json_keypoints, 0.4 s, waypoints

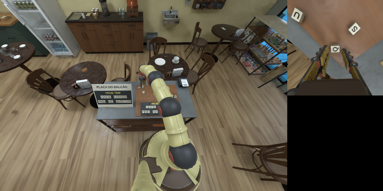R 799 184 72, 0 0 -100, -78 63 0, 39. Base. Head -2 59. Camera 50 193 1070, 51 -2 -86, -3 -100 0
{"arm": {"points": [798.9, 183.0, 191.5, 822.1, 165.2, 71.5, 776.4, 201.9, 71.6]}, "base": [0.0, 0.0, 0.000], "head": [-0.026, 1.034]}

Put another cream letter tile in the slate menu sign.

{"arm": {"points": [801.2, 184.5, 162.7, 818.9, 170.4, 42.6, 782.3, 199.3, 42.9]}, "base": [-0.2, 0.4, 0.001], "head": [-0.028, 1.033]}
